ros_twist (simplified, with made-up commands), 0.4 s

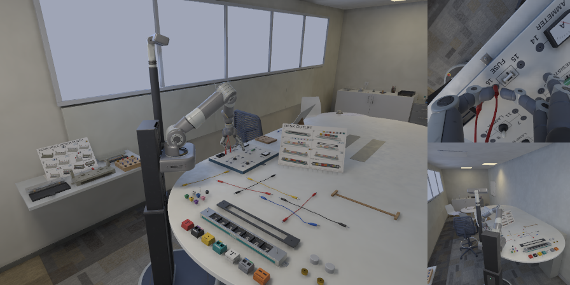R 438 402 56, 8 -1 -100, 99 -10 8, 9, tips 0 -20 158, 30 98 175, 0 12 160, -30 95 177. Base. Camera 198 -1453 798, 5 94 -35, 100 -7 -2

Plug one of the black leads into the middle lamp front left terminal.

twist: {linear: {x: 0.008, y: 0.077, z: 0.074}, angular: {x: 0.00, y: 0.00, z: 0.00}}
gripper: {position: 0.021}
thumb: {thumb_x: 0.000, thumb_y: -0.002, thumb_z: 0.000}
index: {index_x: 0.000, index_y: 0.055, index_z: -0.035}
middle: {middle_x: 0.000, middle_y: 0.012, middle_z: 0.000}
ring: {ring_x: 0.000, ring_y: 0.054, ring_z: -0.031}
cmd_vel: {linear: {x: 0.000, y: 0.000}, angular: {z: 0.000}}
